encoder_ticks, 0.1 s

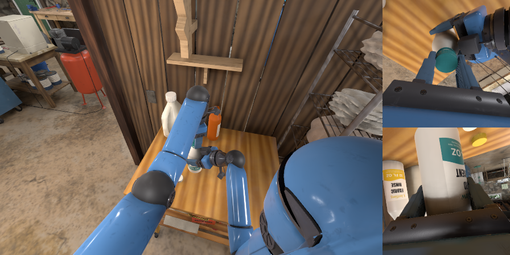R joints 31 -6 124 45 -80 -48, 506 -291 1001, 77 34 -54, -41 91 0, 74. L joints -51 66 44 0 -110 128, 495 -294 1112, 0 1 -100, -98 22 0, 40. Torso joints 711. Camera 102 -42 1641, 62 -36 -69, -50 -86 0
2399,1976,3454,2555,1143,1504,74,1468,2801,2548,2043,794,3509,40,711

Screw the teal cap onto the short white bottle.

2399,1976,3456,2555,1142,1505,64,1468,2797,2550,2043,796,3508,31,711
